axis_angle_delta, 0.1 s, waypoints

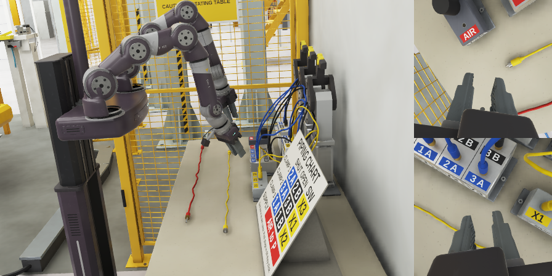R 495 8 110, 40 29 -87, 64 -77 3, 25. L 471 305 167, 24 18 -95, -66 -69 -30, 25. Base. Camera 521 -1586 702, -8 95 -31, 99 6 -8

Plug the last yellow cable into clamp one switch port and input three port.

right position: -1.1 -7.2 -1.0; rotation: -0.57 0.43 0.70 15.0
left position: -0.7 -1.8 -3.0; rotation: 0.55 0.54 -0.64 18.0
base: 0.0 0.0 0.0
